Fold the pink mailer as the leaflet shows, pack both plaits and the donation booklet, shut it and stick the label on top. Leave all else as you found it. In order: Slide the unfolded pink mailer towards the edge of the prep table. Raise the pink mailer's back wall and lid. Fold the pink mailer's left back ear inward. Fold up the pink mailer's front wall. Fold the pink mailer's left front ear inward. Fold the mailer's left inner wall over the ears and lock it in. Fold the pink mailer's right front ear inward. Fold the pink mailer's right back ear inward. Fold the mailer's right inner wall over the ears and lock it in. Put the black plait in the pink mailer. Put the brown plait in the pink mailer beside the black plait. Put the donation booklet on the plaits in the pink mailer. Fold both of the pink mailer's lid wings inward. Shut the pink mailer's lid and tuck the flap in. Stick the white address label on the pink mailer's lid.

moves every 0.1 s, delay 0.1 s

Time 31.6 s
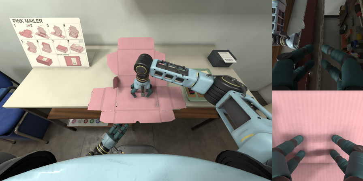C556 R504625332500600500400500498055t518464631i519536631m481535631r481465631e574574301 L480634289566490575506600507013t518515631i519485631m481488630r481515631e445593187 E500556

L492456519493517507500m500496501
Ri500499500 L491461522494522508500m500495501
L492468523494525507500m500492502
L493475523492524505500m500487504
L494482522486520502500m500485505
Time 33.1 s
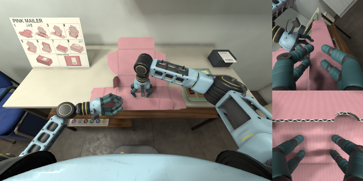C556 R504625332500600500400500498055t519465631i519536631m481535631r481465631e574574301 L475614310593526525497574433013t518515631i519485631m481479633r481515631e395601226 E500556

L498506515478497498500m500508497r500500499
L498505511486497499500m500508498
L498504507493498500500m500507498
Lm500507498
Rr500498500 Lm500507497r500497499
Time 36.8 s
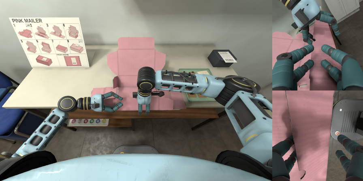C556 R505626313500600502502502400080t519451631i519547631m481548631r481451631e581572299 L475614312593529522501560420013t518515631i519485631m481484631r481515631e394601230 E500556

hold
hold
Rt500502501r500502501
Lm500513495
L498504498503501501500
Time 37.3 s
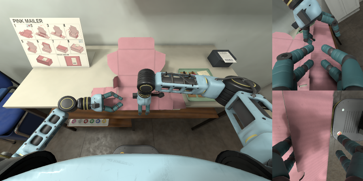C556 R506626313500600504502504400079t519452631i519547631m481548631r481452631e581572299 L475614313593529522501560420013t518515631i519485631m481484631r481515631e394601230 E500556

R500509500 L498503492511502503500m500514495
Rt500502501r500502501 L497502486519504505500
L497501482524505506500
L497502480526506507500m500516494
L496503478527506507500m500518493
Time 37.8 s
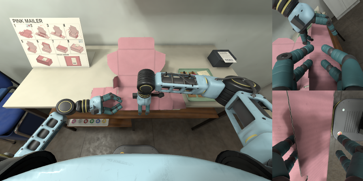C556 R505626313500600504502504400079t519452631i519547631m481548631r481452631e581572299 L474614308593528525494576435013t518515631i519485631m481481632r481515631e394600223 E500556

L495507475527507508500m500519493
L493511472527509509500m500521492
L486514468526511510500m500523491
Rt500503501 L473515467524513512500m500526490
Rr500503501 L458515471520513514500m500529489
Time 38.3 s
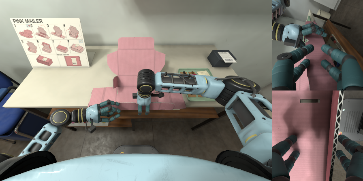C556 R505626313500600504502504400079t519452631i519547631m481548631r481452631e581572300 L471615297592529525478594472013t518515631i519485631m481477633r481515631e395595210 E500556

L446509481514512514500m500507497
L445505496508509515500m500490504
L450504515502506515500m500486506
L464504532499503515500m500489505
L482503545498501513500m500494502e470496552
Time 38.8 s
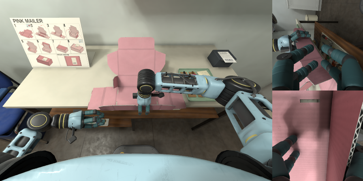C556 R506626313500600504502504400079t519452631i519547631m481548631r481452631e581572300 L450619294587546518455589491013t518515631i519485631m481488630r481515631e389588210 E500556

Rr500503501 L500502553498502511500e472497565
Rt500504501i500501500 L511501555498506508500e479500575
Rt500504500r500503501 L519501553499511506500m500499500e492507579
L527501547500515504500e507516577
Ri500500499 L535500538500518503500m500498501
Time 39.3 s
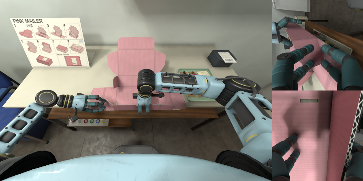C556 R506626313500600504502504400079t519453631i519548631m481548631r481453631e581572299 L453620313583556509445583493013t518515631i519485631m481486631r481515631e382590240 E500556

L542499528500520502500
L544499517500520501500
L544499505501519501500
Rt500502501i500500501 L540500495501517501500m500499500
L534500485501514500500
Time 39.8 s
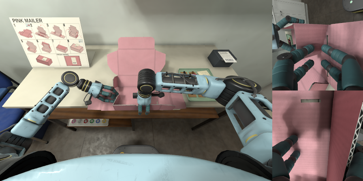C556 R506625313500600504502504400078t519453631i519548630m481548631r481453631e581571299 L469619321581557486444582509012t518515631i519486630m481485631r481515631e394597261 E500556

Rr500501501 L525500483500511500500i500498501m500501500
hold
L506500494
Li500498501
Li500498501
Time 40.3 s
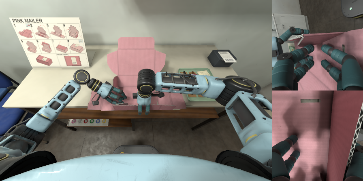C556 R506625313500600504502504400079t519453631i519548631m481548631r481453631e581572299 L477619316578558477445582516013t518515631i519486631m481485631r481515631e396598264 E500556

Ri500499499 Li500498501
Li500498501
Rr500501501 L496499502500497500500
L479497507498488499500
Ri500501500 L461494512495477499500
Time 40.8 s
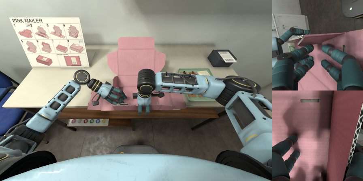C556 R505625313500600504502504400078t519453631i519547631m481548631r481453631e581572299 L477619316579557478445582515014t518515631i519484632m481485631r481515631e395598262 E500556

L451492508490470498500
L452490502486468496500
Rt499502501 L456490495483468495500i500501500
Rt500502501i500497501m500498500r500502501 L460490491482469494500
R501510500i500499501 L463492487481470492500i500501499
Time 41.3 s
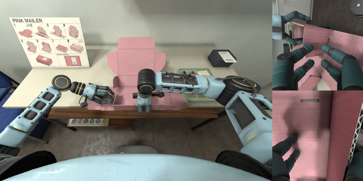C556 R506625313500600504502504400079t519452631i519547631m481547631r481453631e581572299 L456615318585552507451583474014t518515631i519484632m481485631r481515631e382589244 E500556

Rt500501500i500498500m500499500 L467495483480471490500
R501510501t500504500i500494500m500495500r500506500 L470499479479472487500
R500510502 L474502476478473485500
Rt500505500i500494500m500495500r500507500 L476504473478474483500
Rt500505501i500495500m500496500r500507501 L478506471478474482500
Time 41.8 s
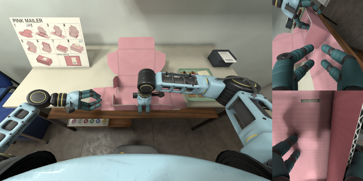C556 R506626313500600504502504400071t519454630i519542631m481543631r481454630e581572299 L445614311587542526480577439013t518515631i519485631m481485631r481515631e382585220 E500556

Ri500497500 L478507470479474481500
Ri500499500r500505501 L479508469479475481500e540503442
Rm500500501r500504501 L480511470479476481500e552510447
Rt500503501i500501500m500501500 L483516472479476480500e562517455
Rr500503501 L487525476479477478500e560518466
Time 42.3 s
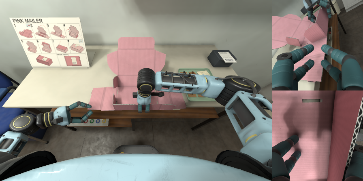C556 R506626314500600504502504400068t519455631i519539631m481541631r481455630e581572299 L436616299583530546524555420013t518515631i519485631m481485631r481515631e399587197 E500556

L491535480479479476500e550514477
Ri500501500m500501500 L496547485480481474500
L500554491481483474500t500507500i500494500m500493500r500506500
Rt500503501i500501500 L507553499483486477500t500511500i500490500m500489500r500511500
L515543509486489482500t500506500i500494500m500494500r500506500
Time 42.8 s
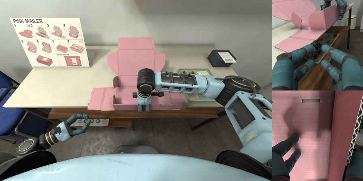C556 R506626314500600504502504400069t519455631i519540631m481542631r481455631e581572300 L433633292576517563561516422019t518518631i519483631m481483632r481517632e416594193 E500556

L522526519491493489500t500513500i500486500m500486500r500514500
L524511524t500520500i500479500m500479500r500520500
L518502519
Lm500487499r500513499
hold
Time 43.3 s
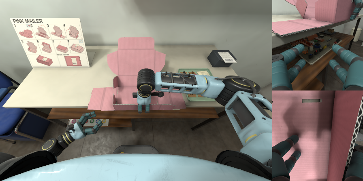C556 R505626314500600504502504400069t519455631i519540631m481542631r481455631e581572300 L441641299573514567568500426064t518541632i519461631m481460632r481539632e419600197 E500556

hold
hold
L501482500500502500500t500503500i500497500m500497500r500503500
L501463498500506500500t500505500i500494500m500495500r500505500
L502451497500512500500m500495500r500505500e472484495
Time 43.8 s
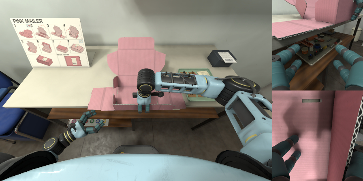C556 R505626314500600504502504400069t519455631i519540631m481542631r481455631e581572300 L441636299574514566566500425073t518545631i519455631m481455631r481545631e418598195 E500556

L503450497500518500500t500505500i500494500m500494500r500506500e463486504
L504454498500524499500i500494500e456491518
L505460501500530499500t500505500i500492500m500495500r500506500
L504467508501534499500m500496500r500504500
L502474516502536500500t500505500i500491499m500495500r500505500
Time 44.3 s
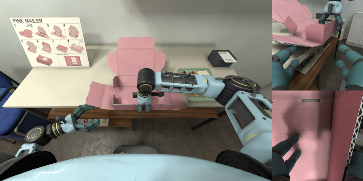C556 R506626314500600505502505400069t519455631i519540631m481542631r481455631e581572300 L443619297590514541542500409087t518551632i519448631m481449631r481551631e400594204 E500556

L500481526502536500500
L498485536502535501500t500505500i500492499m500495500r500505500
L498488548500529501500i500494499m500496500
L499490559498522501500t500504500i500493499m500495500r500505500
R501510499 L502490564492510501500
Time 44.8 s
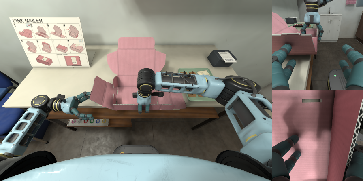C556 R506626314500600505502505400069t519455631i519540631m481542631r481455631e581571299 L443612309599513494494501400102t518558632i519439630m481443631r481557631e389597241 E500556

L505490563486499501500t500503500i500495500m500496500r500504500
L507491557480489501500i500497500r500502500
L508493550477483501500t500503500i500498500m500497500r500503500
L509495546475481501500
L510497544473482501500t500502500i500501501m500498500r500503500
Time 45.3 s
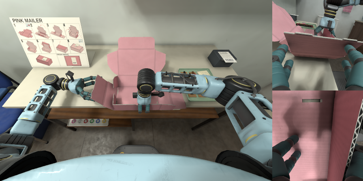C556 R506626313500600505502505400069t519455631i519540631m481542631r481455631e581571299 L444608332599512496499478403111t518563631i519433630m481438631r481562631e393597259 E500556

L513499543471487501500t501501500i500502501
L517501540470493499500t501503500i500501501m500497500r500502500
L527503534470499497500m500498500
L536504527472505495500r500501500
L542503519478510492500
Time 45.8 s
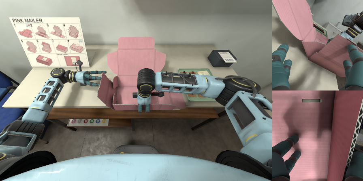C556 R506626313500600505502505400069t519455631i519540631m481542631r481455631e581571299 L452609349600510500506437423111t519568631i519434631m481434631r481566631e400595274 E500556

L542502512486514489500t500499500
L535499501494514489500t500498500
L527495490499512490500
L516492480504509494500t500498501
L509490473507505497500
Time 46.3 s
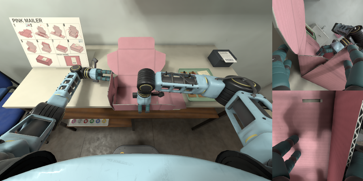C556 R505625313500600505502505400069t519455631i519540631m481542631r481455631e581571299 L465608350598496483485429431111t519566631i519434631m481434631r481566631e413594284 E500556

L505489469510501501500
L506489469512498503500e473513463
L508494474514495506500e475509465
L511500482514492507500m500503501
L511506489515491507500m500504502
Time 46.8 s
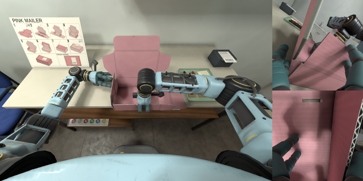C556 R506626313500600505502505400069t519455631i519540631m481542631r481455631e581571299 L468604338599502483488440421111t519566631i519434631m481431630r481566631e404599271 E500556

L509510493515491507500t500499500i500502501m500505502r500498501
L505512494514490507500i500501500r500498501
L502513497512488508500r500496501
L497510500507485510500t500497501i500506502m500509503r500490503
L493507503502482512500t500494502i500510503m500513504r500486505
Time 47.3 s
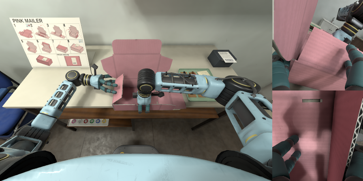C556 R506626313500600505502505400069t519455631i519540631m481542631r481455631e581572299 L470608336599514500506456410111t519564632i519435631m481433631r481569630e399601261 E500556

L489503505498480513500t500493502i500511503m500513504r500484505
L489502506496479513500t500494501i500510502m500513503r500482505
L490501505495480513500t500496501i500508502r500482505
Rt500501500i500503500m500502500r500501500 L492501503494481512500t500497500i500505501m500506501
L495501500493485511500t500496500i500506500m500506500r500483503
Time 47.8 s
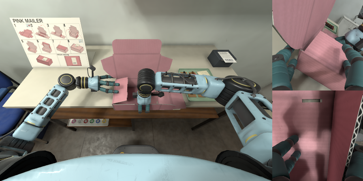C556 R506626314500600505502505400070t519455631i519541631m481542631r481455631e581572300 L466609338591533524537457418091t519556634i519449635m481448635r481564631e389596253 E500556

L497501498493488509500t500496500i500506500m500506500r500482503
L499501497493490507500t500495500i500507500m500508500r500481503
L499502497493492505500t500494500i500508500m500508500r500480502
Lt500493500i500509499m500509500r500479502
Lt500493500i500510499m500510499r500478501
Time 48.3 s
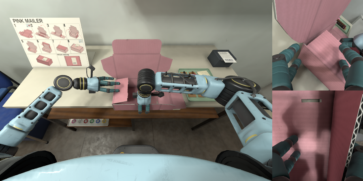C556 R506626314500600504502504400073t519454630i519543631m481544631r481454630e581572300 L465609336583545533554453430072t519548634i519459635m481459635r481553633e384590251 E500556

L499503503499498501500t500492499i500510498m500511498r500478500
L499503503t500509498i500483497m500483497r500505498
Lm500480497r500508497
Lt500511498r500510497
Rt500503501i500498500m500499500r500504501 Lr500507498
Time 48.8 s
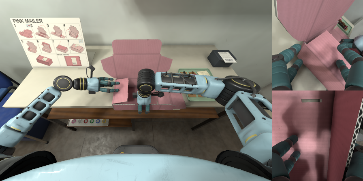C556 R506626313500600504502504400073t519454630i519543631m481544631r481454630e581572299 L465609336582545534555452431085t519552632i519450633m481450633r481553632e384590250 E500556

Lt500502499r500505498
hold
hold
Lr500501500
Lr500500501
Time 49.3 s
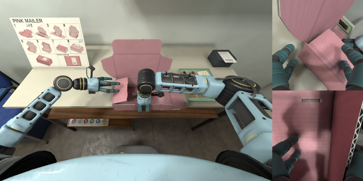C556 R506626313500600504502504400071t519455630i519542631m481543631r481455630e581572299 L464609336582546534555452431093t519555631i519445632m481445631r481558629e384590250 E500556

L502501500499499501500t500497500i500502500m500503500r500493502
L505500497497498501500t500491501i500512501m500513501r500482502
L507500496495497501500t500482501i500525501m500527501r500469501
L506501497494496501500t500471499i500542495m500542495r500453495
L504502499494496500500t500477497i500533494m500533494r500460494
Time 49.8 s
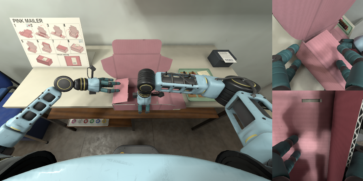C556 R506626314500600504502504400071t519454630i519542631m481543631r481454630e581572300 L466609335581548534557449436041t519532631i519474632m481475631r481536632e383589251 E500556

L503503500493496499500t500509499i500486498m500485499r500507499
L502504500493497498500t500516500i500477500m500475501r500514499
L503505500493497498500i500474501m500475502r500518500
L503504500493495498500t500501500i500493500m500492500r500507500e498497501
L504503499493493499500t500499500r500503500
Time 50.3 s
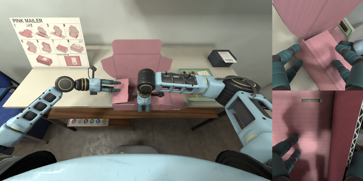C556 R506626313500600504502504400071t519454630i519542631m481543631r481455630e581572299 L467610334581549533559441445070t519542631i519455631m481458631r481546631e383589251 E500556

L504503499492490500500t500496500i500506500m500506500r500494500
L505504499490486500500t500487499i500521498m500521497r500478498
L506505500490482502500t500478497i500533494m500533493r500465494
L507506501490479503500t500476495i500535491m500535490r500461491
L507506501491477506500t500506501i500491501m500489501r500501501
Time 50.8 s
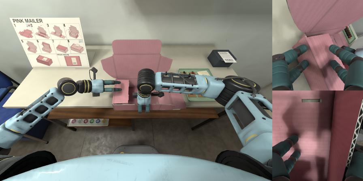C556 R506626314500600504502504400071t519454630i519542631m481543631r481455630e581572299 L468611334572555542569436465026t519522628i519480629m481476629r481528629e382587251 E500556

L510507499493476508500i500481503m500484502r500510502
L511509500496476511500t500515503i500477503
L508509502499477514500i500489501m500489501r500508502
L505509503502480517500t500499500i500501500m500497501r500501501
L504509503503484521500i500505500m500503501r500497501
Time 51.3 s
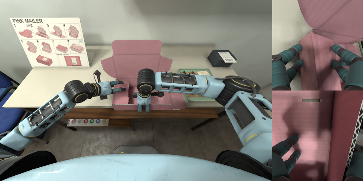C556 R506626314500600504502504400071t519454630i519542631m481543631r481454630e581572299 L470615334547567558585447493056t519535631i519462631m481460631r481540632e389596253 E500556

L504509503503488523500t500495500m500507500r500502500
L503509502502493525500i500505500m500509499r500501499
L503508502501496526500t500496500i500505500m500505499
L503507501500499527500i500505500m500505500r500501500
L503506501500500527500t500496500i500505500m500505500
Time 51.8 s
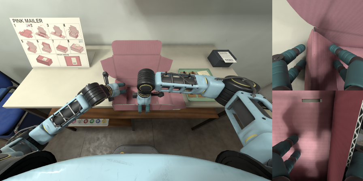C556 R505626313500600504502504400071t519454630i519542631m481543631r481454630e581572299 L471619335513576563599483501043t519529631i519470631m481469631r481543631e401602263 E500556

L503505501499500527500t500497500m500505500e525501530
L502504501500500524500t500495500i500505500m500505500
L500502501500500519500t500499500i500501500m500502500r500499500
L498502500t500493498i500512497m500511497r500487499
L496501500500500501500t500484494i500528489m500526490r500469495
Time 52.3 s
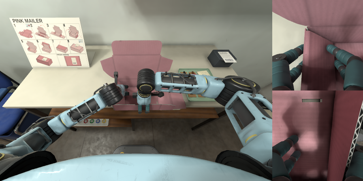C556 R505626313500600504502504400071t519455630i519542631m481543631r481454630e581572299 L471620335492577563600510501035t519525631i519473631m481474631r481544631e409602272 E500556

L494501500500500493500t500474489i500541479m500539480r500453487
L495500500500500488500t500477489i500540477m500537479r500455484
L499499499500500487500t500479490i500539475m500536477r500469486
L500499498500500486500i500537477m500534478r500476489
L501499498500501486500i500531481m500530481r500491497
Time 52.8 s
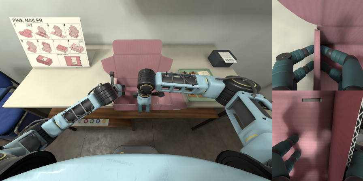C556 R506626313500600504502504400070t519455630i519542631m481543631r481455630e582572299 L468620335503577563600495501002t519510626i519491627m481490626r481509625e404602266 E500556

L500499498500501486500t500482491
L500499498500500486500t500481490i500529481m500530480r500492497e483495485
L500499498500500485500
L499499499500499485500
L499499499500499485500i500525482
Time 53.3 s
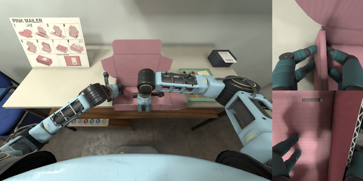C556 R506626313500600504502504400070t519455630i519542631m481543631r481455630e581572299 L467620335518575563597478500003t518514628i519495627m481490627r481511627e397600260 E500556

L499499499500499487500
Li500522484m500530480
L501498499500498494500
Lt501475487i500520486m500529481r500491496
hold
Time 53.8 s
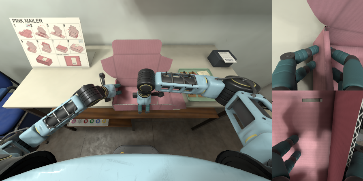C556 R506626313500600504502504400070t519455630i519542631m481543631r481455630e581572299 L466620335523574563596470499003t518515629i519496626m481490627r481511627e394599257 E500556

hold
L502499499500498502500t501479490i500513493m500523487r500500499
L503500499500497508500t501484493i500506497m500517492r500508502
L503502499501497512500t501486494i500502499m500513494r500512503
L504503499501496513500t501489496i500499500m500509497r500501500
L504505499501497514500t500490496i500498500m500507497r500500499
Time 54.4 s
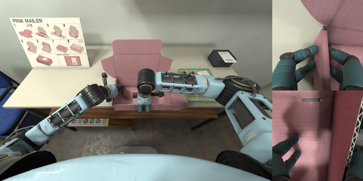C556 R506626314500600504502504400070t519455630i519542631m481543631r481455630e581572299 L467620335511575565599485501005t519514629i519493628m481490627r481518629e398601261 E500556

L504506499501497514500t500492497i500498501m500505499r500499499
Rt499501501i500502500m500501500r500501501 L503510499500498511500m500504499r500502501
L502512499500498507500t500494498m500503499r500504501
L501511500r500504501
Lt500496499
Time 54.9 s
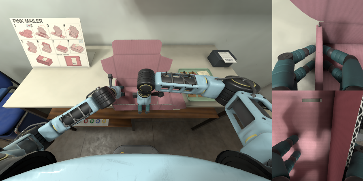C556 R505626314500600504502504400073t519454630i519543631m481544631r481454630e581572300 L467622335500576565600497503005t519511628i519489629m481489628r481520629e403603265 E500556

Lt500493499i500505499m500508499r500498500
hold
L501506501m500507498
Lt499496499i500508496m500507497
hold
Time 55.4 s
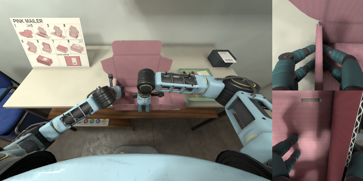C556 R506626314500600504502504400073t519454630i519543631m481544631r481454630e581572300 L467622335500576565600498503005t519511629i519490629m481489629r481518629e403603265 E500556

Li500508497r500501500
R500498499 L501507501t500490496i500515493m500515493r500492497
R499475498495501500500t500501501i500502500m500501500r500501501 Lt500482491i500526485m500526485r500480490
R499451496t500505501i500496500m500497500r500506501 L501508501t500479489i500530480m500529481r500476488
R500431493497502500500t500509500i500488500m500489500r500513500 Lr500482490
R506433489495506502500t500515499i500478498m500479498r500522498 Lr500483491
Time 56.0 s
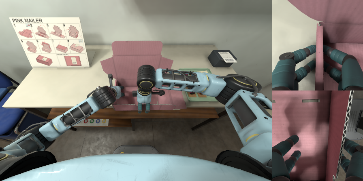C556 R505613312500600501501501400066t519458631i519540631m481541631r481459631e581567301 L467622334500576565600498503002t519511629i519492628m481491628r481511626e403603264 E500556

R515449488491514506500t500507500i500493500m500493500r500507500
R524468488486522510500t500512500i500488500m500488500r500512500
R530485488484528513500t500512500i500489500m500488500r500511500e545502474
R532494488482531514500t500512500i500488500m500488500r500512500
R533499488482531514500t500512500i500490500m500489500r500511500
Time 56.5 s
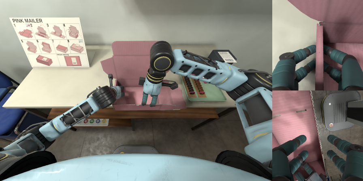C556 R514600307484598486473482405027t519477631i519521631m481521631r481478631e594565294 L467622334500576564600498503002t519511629i519492628m481491628r481511626e403603264 E500556

R533500489482531513500t500509498i500487496m500487496r500513496
R532501489482531513500t500503500i500497500m500497500r500502500
R532501489482531513500t500506498i500491497m500490497r500509497
R532501488482531514500t500513495i500482492m500481492r500519492
R532501488482531514500t500501500i500499500m500498500r500501500
